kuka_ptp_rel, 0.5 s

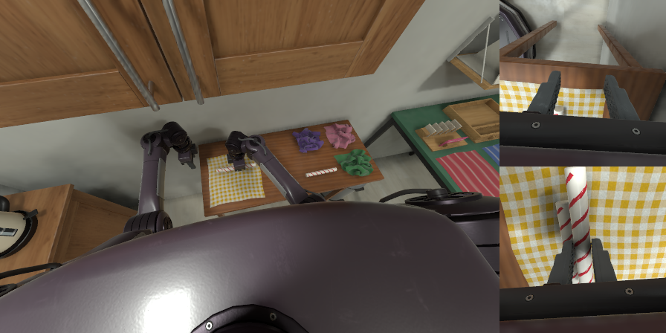R joints 15 -3 -22 74 -36 -86 -32, 481 -34 816, 3 0 -100, -100 0 -3, 20. L joints 24 1 1 66 -60 -89 -32, 538 175 841, 0 0 -100, 100 0 0, 50. Torso joints 838. Base. Head -12 63. Camera 118 -12 1529, 44 -9 -89, -20 -98 0

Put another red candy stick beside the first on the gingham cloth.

R: PTP_REL {A1 0.99, A2 -1.44, A3 -3.57, A4 -3.90, A5 2.16, A6 1.05, A7 1.60}
R: GRIP(17.2)
